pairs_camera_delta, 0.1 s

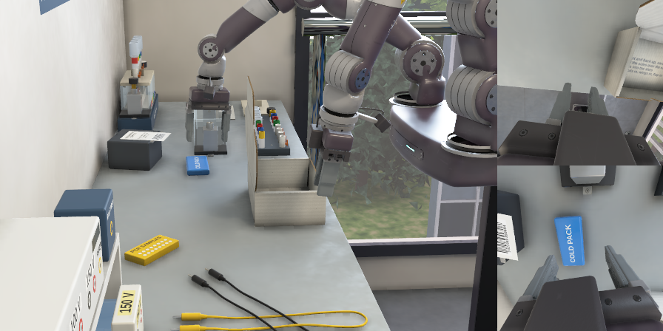R -106 -75 1779, -7 95 30, 97 0 23, 80. L 141 36 1318, -14 89 43, -5 -44 90, 30. Base. Camera 575, 0 -95 -32

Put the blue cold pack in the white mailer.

R: position x=-24 y=+6 z=+5 rotation rx=+0.0 ry=+5.2 rz=+3.2 | L: position x=+5 y=+3 z=-7 rotation rx=+0.1 ry=-0.1 rz=+0.3 | base forward=+0 left=+0 turn_left=+0.0
